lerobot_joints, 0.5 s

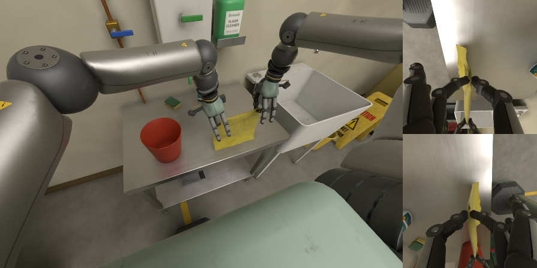R joints 132 62 -134 97 -80 22 -58, 500 -440 194, -1 8 -100, -100 5 1, 0, tips 0 -11 143, 23 78 145, 0 7 145, -23 78 145. L joints 105 -15 -101 69 -65 18 -4, 505 -235 180, 4 -26 -96, 100 -5 6, 0, tips 0 10 145, 23 -90 139, 0 -8 145, -23 -84 142. Torso joints 711. Camera 125 -29 631, 58 -21 -79, -34 -94 0
{"right_j1.pos": 132.0, "right_j2.pos": 62.1, "right_j3.pos": -134.5, "right_j4.pos": 96.5, "right_j5.pos": -79.7, "right_j6.pos": 21.6, "right_j7.pos": -58.3, "right_grip.pos": 0, "right_thumb_x.pos": 0.0, "right_thumb_y.pos": -10.6, "right_thumb_z.pos": 143.4, "right_index_x.pos": 23.0, "right_index_y.pos": 78.1, "right_index_z.pos": 145.1, "right_middle_x.pos": 0.0, "right_middle_y.pos": 7.3, "right_middle_z.pos": 145.0, "right_ring_x.pos": -23.0, "right_ring_y.pos": 77.9, "right_ring_z.pos": 144.9, "left_j1.pos": 105.4, "left_j2.pos": -14.7, "left_j3.pos": -101.5, "left_j4.pos": 68.5, "left_j5.pos": -64.6, "left_j6.pos": 18.0, "left_j7.pos": -4.5, "left_grip.pos": 0, "left_thumb_x.pos": 0.0, "left_thumb_y.pos": 10.5, "left_thumb_z.pos": 144.6, "left_index_x.pos": 23.0, "left_index_y.pos": -90.3, "left_index_z.pos": 139.2, "left_middle_x.pos": 0.0, "left_middle_y.pos": -7.6, "left_middle_z.pos": 145.3, "left_ring_x.pos": -23.0, "left_ring_y.pos": -83.9, "left_ring_z.pos": 142.1, "t1.pos": 711.0}

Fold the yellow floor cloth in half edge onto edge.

{"right_j1.pos": 116.2, "right_j2.pos": 53.9, "right_j3.pos": -131.7, "right_j4.pos": 82.0, "right_j5.pos": -70.0, "right_j6.pos": 21.9, "right_j7.pos": -61.2, "right_grip.pos": 0, "right_thumb_x.pos": 0.0, "right_thumb_y.pos": -4.6, "right_thumb_z.pos": 140.8, "right_index_x.pos": 23.0, "right_index_y.pos": 77.7, "right_index_z.pos": 145.3, "right_middle_x.pos": 0.0, "right_middle_y.pos": -4.8, "right_middle_z.pos": 139.5, "right_ring_x.pos": -23.0, "right_ring_y.pos": 78.1, "right_ring_z.pos": 144.8, "left_j1.pos": 98.8, "left_j2.pos": -17.8, "left_j3.pos": -109.9, "left_j4.pos": 60.1, "left_j5.pos": -56.4, "left_j6.pos": 10.9, "left_j7.pos": -10.6, "left_grip.pos": 0, "left_thumb_x.pos": 0.0, "left_thumb_y.pos": 3.9, "left_thumb_z.pos": 141.6, "left_index_x.pos": 23.0, "left_index_y.pos": -90.3, "left_index_z.pos": 138.6, "left_middle_x.pos": 0.0, "left_middle_y.pos": -0.1, "left_middle_z.pos": 141.8, "left_ring_x.pos": -23.0, "left_ring_y.pos": -81.5, "left_ring_z.pos": 143.6, "t1.pos": 711.8}
